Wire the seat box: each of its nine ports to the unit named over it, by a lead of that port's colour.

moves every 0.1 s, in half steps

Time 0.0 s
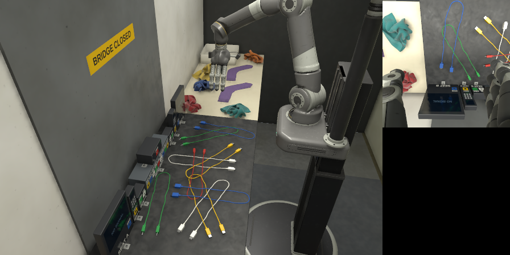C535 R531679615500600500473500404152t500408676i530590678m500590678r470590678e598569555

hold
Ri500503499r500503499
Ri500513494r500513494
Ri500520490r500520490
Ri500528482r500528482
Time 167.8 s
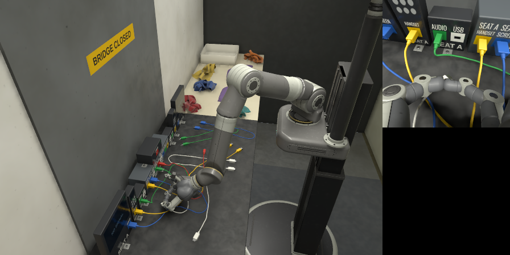C535 R459754469422562503507505600000t500486657i530626655m500505655r470628654e541618487

Rr500495505
Rr500494506
R500500500500500500500r500495504
Rr500499500
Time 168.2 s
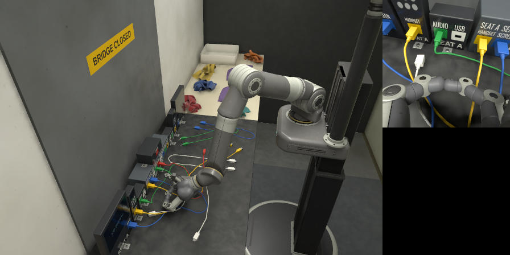C535 R459754469422563504505500600000t500486657i530626655m500505655r470623658e542618486

Rr500503497
hold
Rr500505496
Rr500503497
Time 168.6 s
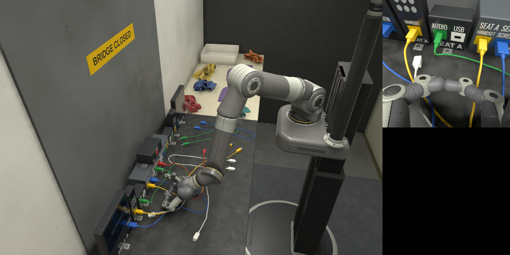C535 R459754469422562503506503600000t500486657i530626655m500505655r470628654e541618487

Rr500501499
Rr500498502
Rt500498501i500498501m500509505r500499501
R497492500504500493500t500490501m500517505
R494484500510500485500t500487502i500499501m500518504
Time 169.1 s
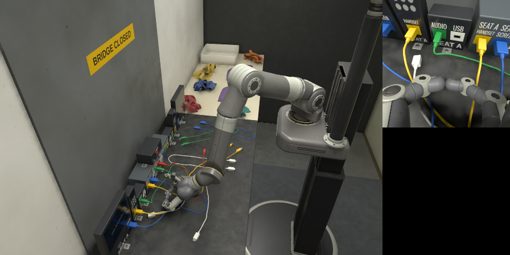C535 R459754469423564504507501600004t500484657i530624657m500511659r470627655e542617486

R489480497512500481500t500489501r500498502e529476472
R483482494513498479500t500494500e534486457
R479486487513498479500e532498453
R476492484512498483500e518510467
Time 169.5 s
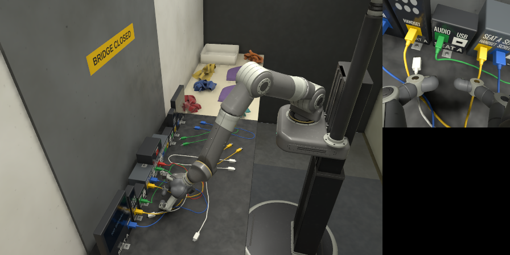C535 R456750468434574511505490599026t500474658i530625657m500523660r470625657e549614479

R475498482510498488500e500514489
R476504487510498488500
R476508487509500486500
R476512481506500489500
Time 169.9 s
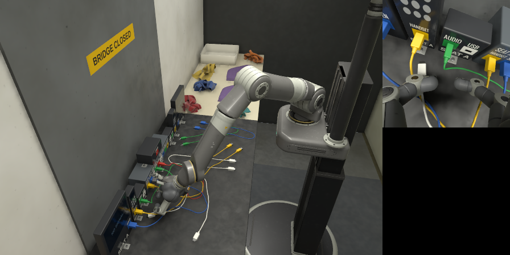C535 R451751465440579515503483599027t500474658i530625657m500524660r470625657e545618480

R479512478504498493500
R487508474
R492504471501500499500
R498502469
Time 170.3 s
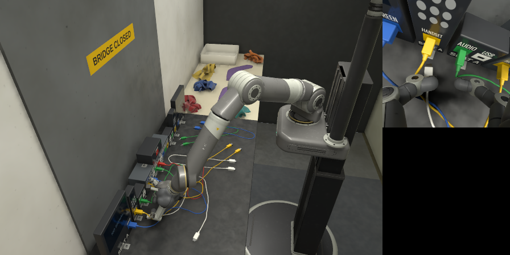C535 R447753459444581517502480598026t500474658i530625657m500524660r470625657e541623483

R504508472
R509514480
R510514490
R507512499
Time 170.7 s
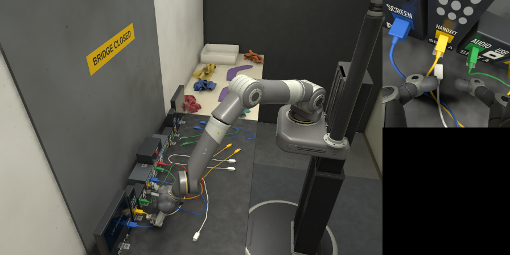C535 R449755454444581517502480598026t500474658i530625657m500524660r470625657e541626480

R504510502
Rt500499500r500499500
R501502501
Rt500499501
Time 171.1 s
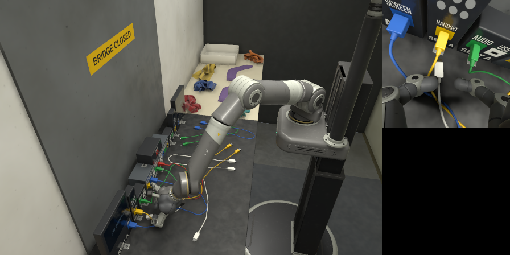C535 R449756455444581517502480598026t500474657i530625657m500524660r470624657e542626480

hold
Rt500498501
R497502497497498503500
R495504491496496507500
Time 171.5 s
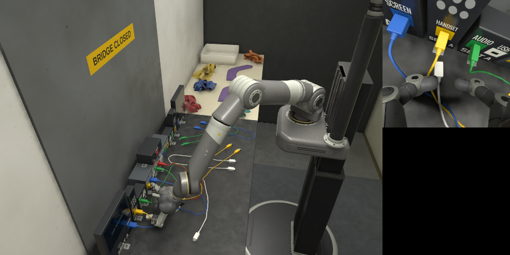C535 R449757454443581516501481598027t500474658i530625657m500524660r470625656e542626479

R493506487494496511500r500500501e522506462
R493508490494494514500t500499501
R497508494494494511500
R499506499496496507500r500497503
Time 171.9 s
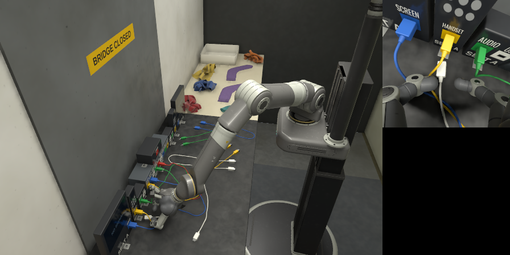C535 R448758452436576510499486599026t500474657i530625657m500524660r470627655e547627471

R500504500497498506500
Rr500497502
hold
Rr500498501
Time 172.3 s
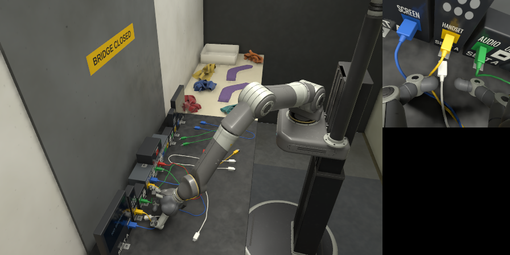C535 R448758452434575509499487599026t500474658i530625657m500524660r470624657e549628468

hold
R499502496t500501500m500498499r500500501
R499502493t500506498i500495504m500490496r500498502
R497502491500502500500t500502500i500499501m500496499r500500501
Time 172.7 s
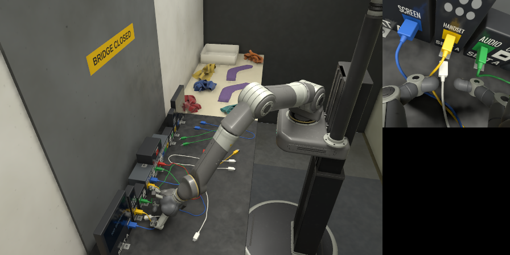C535 R447758452434575509498487599024t500475657i530625657m500523659r470625656e549628468

R493502493t500507497i500495504m500488495r500494505
R490502495499502499500t500498502i500503498m500504503r500501500
R490502498t500497502
R490500501t500494503
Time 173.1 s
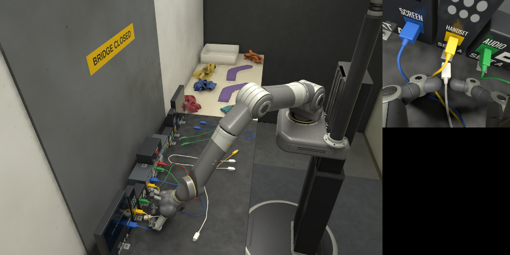C535 R446759451435575510500487599016t500479657i530624658m500518659r470624658e547629470

R494500500m500503501r500502499
R497500500t500496502
Rt500496502
hold
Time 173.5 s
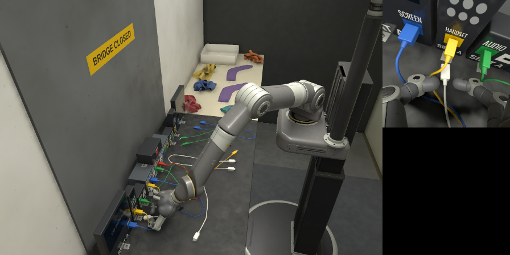C535 R445758451435575509500488599022t500476658i530625657m500521660r470624657e547630470

R499502499
R499502499r500502498
Rt500505500m500495500r500501499
R497502500
R494502500t500505500m500495500
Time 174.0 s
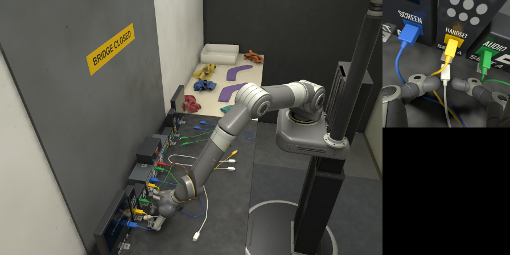C535 R445758451435575509500488599016t500479658i530625657m500518660r470624657e547630471

Rt500504500m500495500
Rm500495500
Rt500501498i500499501m500495497
Rt500503498i500497502m500494497r500499501
